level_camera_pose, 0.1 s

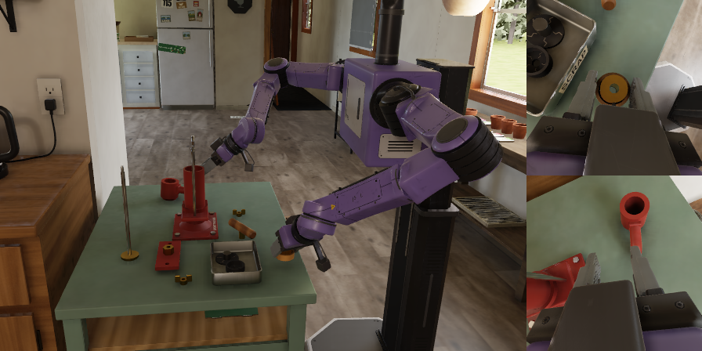R -187 488 1429, -75 66 10, 13 0 99, 44. L 63 565 1052, -31 71 64, 90 0 43, 46. Base. Camera 616, 1 33 94, 100 -2 0
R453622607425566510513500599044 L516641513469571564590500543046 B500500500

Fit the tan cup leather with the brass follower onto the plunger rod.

R446632616425564515520500598040 L516641513469570564590500543036
